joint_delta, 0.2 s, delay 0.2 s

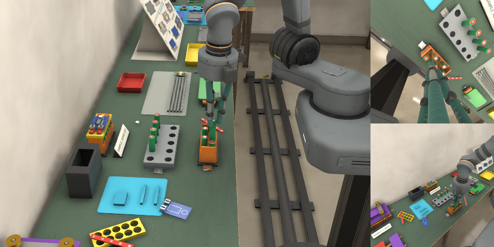R joints 43 -70 3 137 -13 45 -73, 383 -4 130, 3 0 -100, 100 -1 3, 17. Torso joints 721. Base. Camera 388 1011 762, 6 -84 -54, -100 -7 0

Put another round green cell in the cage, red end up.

R551439570503520415537483 B500500500
